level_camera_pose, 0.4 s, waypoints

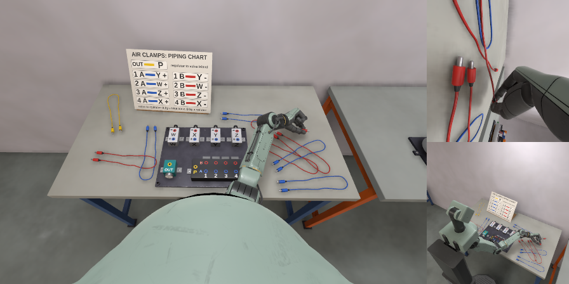R 432 732 568, 82 53 -23, 28 -2 96, 0, tips 20 43 149, 23 70 151, 8 54 75, -13 52 67. Base. Head 0 56. Camera 782, 0 83 56, 100 0 0
R608683392582553477528498596000t500500500i500500500m500500500r500500500 B500500500 E500500

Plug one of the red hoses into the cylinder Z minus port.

R609685393584550478527497596000t501511496i500488496m500499500
